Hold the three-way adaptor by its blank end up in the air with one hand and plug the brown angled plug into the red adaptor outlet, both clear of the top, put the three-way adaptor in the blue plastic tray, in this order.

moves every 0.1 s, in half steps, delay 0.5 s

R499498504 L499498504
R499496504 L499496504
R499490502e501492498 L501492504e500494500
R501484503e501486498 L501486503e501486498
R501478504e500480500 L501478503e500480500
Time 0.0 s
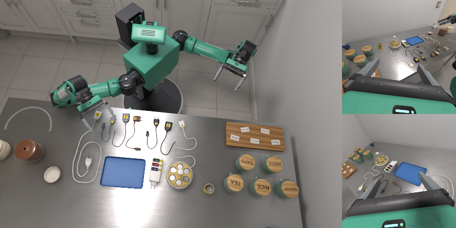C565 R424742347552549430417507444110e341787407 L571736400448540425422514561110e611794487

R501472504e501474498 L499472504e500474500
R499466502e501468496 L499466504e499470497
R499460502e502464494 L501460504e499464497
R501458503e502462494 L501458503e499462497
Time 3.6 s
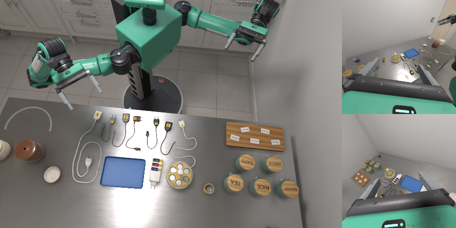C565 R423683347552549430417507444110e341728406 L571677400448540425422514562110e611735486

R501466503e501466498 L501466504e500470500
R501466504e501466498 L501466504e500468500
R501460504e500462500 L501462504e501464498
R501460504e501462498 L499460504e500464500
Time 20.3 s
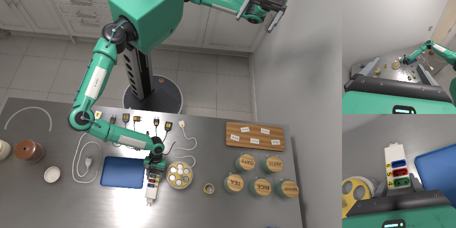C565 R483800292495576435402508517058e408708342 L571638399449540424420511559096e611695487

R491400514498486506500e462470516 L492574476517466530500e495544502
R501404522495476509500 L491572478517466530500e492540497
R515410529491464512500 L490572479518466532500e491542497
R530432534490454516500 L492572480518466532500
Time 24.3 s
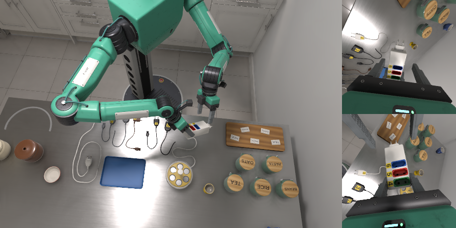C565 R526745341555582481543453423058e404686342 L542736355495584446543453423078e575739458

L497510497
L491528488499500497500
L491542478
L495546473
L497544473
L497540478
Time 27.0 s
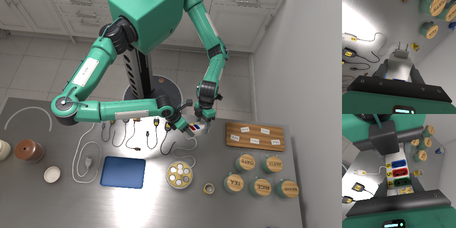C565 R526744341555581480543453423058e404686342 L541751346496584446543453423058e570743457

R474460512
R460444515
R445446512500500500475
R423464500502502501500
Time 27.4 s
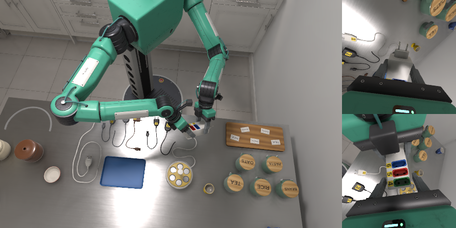C565 R526744341555582481544453423074e404686342 L540751346496584446543453423058e570742457

R411498497505504498500
R411538510512510496500
R415568524519514494500
R418578532521516495500
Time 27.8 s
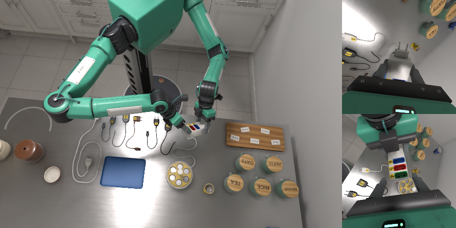C565 R519735343555581481543453423074e398686345 L540750346496584446543453423058e570742457

R417580534521518495500
R417580534522518493500e425528577
R417578534522518493500
R419578534522518493500
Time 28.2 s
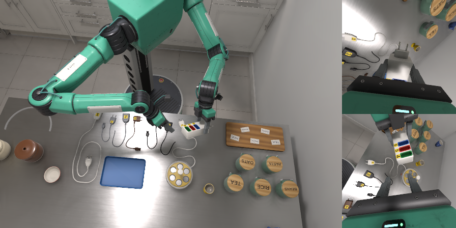C565 R501738344556581483538457418049e379691354 L540750346496584446543453423058e570742457

R419580536521518495500
R419580534521516495500e454504573
R420578537519516494500e461504571
R427574542519516494500
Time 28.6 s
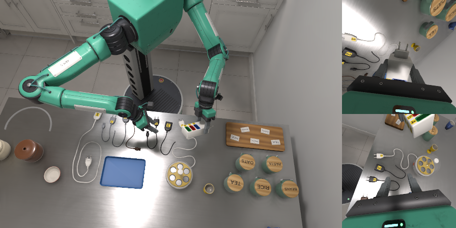C565 R483756350558581489525470408049e361698370 L541751346496584446543453423058e570743457

R437566551517514495500e484470532
R450560561514510497500e497454503
R464550568510508497500e501462496
R477540575507506498500e495488507
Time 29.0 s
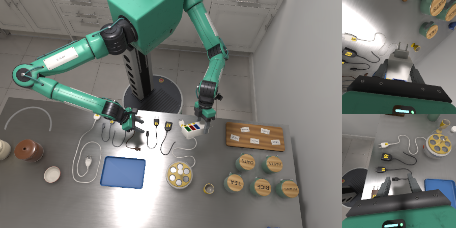C565 R465774357561579494511484402049e349700387 L540751346496584446543453423058e570743456

R485532571507504498500e492510516
R488522555504504499500e491516518
R493514536503502499500e495512513 Le498500499
R498506518e502506501
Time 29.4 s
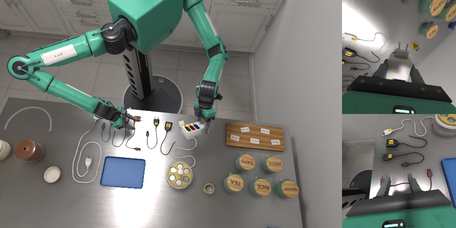C565 R453788369563577498502496400049e344695396 L540750346496584446543453423058e570742457

Re503498492
R501498503
hold
hold
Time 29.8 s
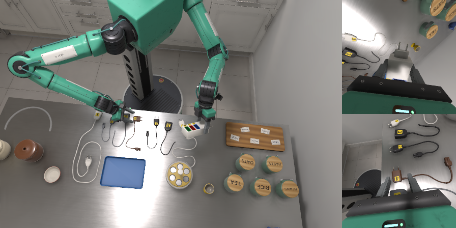C565 R449795381564577498498499400049e343695400 L540750346496584446543453423058e570743456

hold
hold
R507508505501498509500
R512518507500498517500e504546495
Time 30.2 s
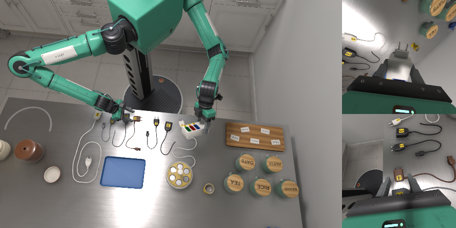C565 R449796383565576499498500400049e342695401 L540751346496584446543453423058e570742456

R516526504500500517500e524520445
R516530502500500513500e546484398
R518528502e556476393
R516522504e551486419
R511514506e533494450
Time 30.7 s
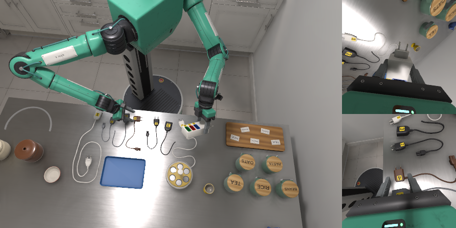C565 R450797383561579500499500400049e342697401 L540750346496584446543453423058e570742456

R506506507e521500472
R503502503
R501500503
hold
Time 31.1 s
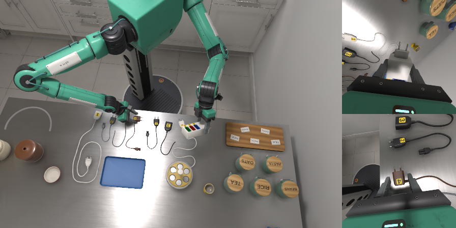C565 R453803383555583499499500400049e350698385 L541751346496584446543453423058e570743456

R501498503500500500460
R499498502500500500460
R499498504500500500460
R499498504500500500490
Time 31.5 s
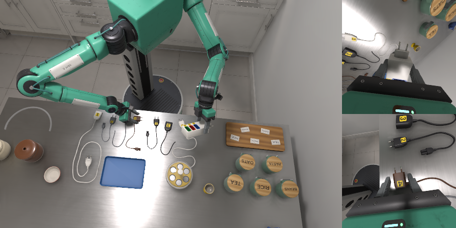C565 R455805383556583499499500400049e355697378 L540750346496584446543453423058e570743456

R501498503500500500490
R501500503500500500490
hold
hold
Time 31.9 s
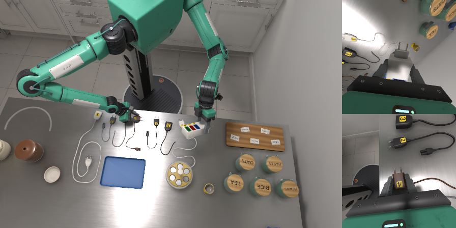C565 R455805383555583500499500400034e355697378 L540751346496584446543453423058e570743456

hold
hold
R501484492502502501500
R502468477504506499500
R505448463507508498500
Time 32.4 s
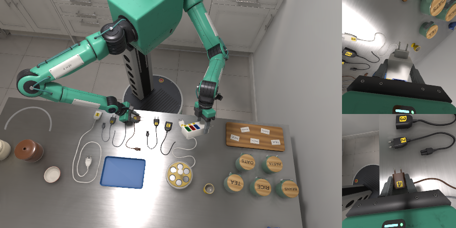C565 R455805383556583500499500400034e355697378 L540750346496584446543453423058e570743456

R506432453507510498500
R510424450511514500500
R517420449513518498500e491468518
R529414451518524496500
R540412459525530496500
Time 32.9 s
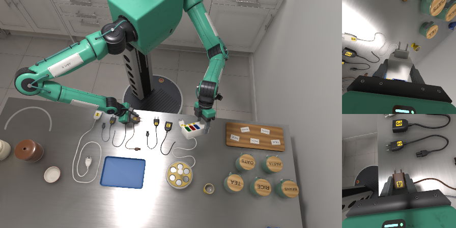C565 R455801379556583500496503400034e355694378 L540751346496584446543453423058e570743456

R550418474531536496500
R559424483534540495500
R564430489534542495500
R563432491536542496500
